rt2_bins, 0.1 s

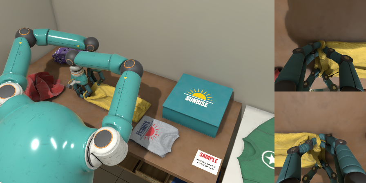R 409 145 18, 5 -3 -100, -1 100 -3, 2, tips 0 -16 144, 12 3 146, -12 2 146. L 517 144 18, -4 -2 -100, 0 -100 2, 0, tips 0 14 144, 12 -5 146, -12 -2 145. Base. Camera -275 -545 897, 64 35 -68, 48 -88 0

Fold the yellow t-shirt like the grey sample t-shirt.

0 128 126 131 128 128 128 255 128 128 128 128 128 128 128 128 128 128 127 131 128 128 128 255 128 128 128 128 128 128 128 128 128 128 128 128
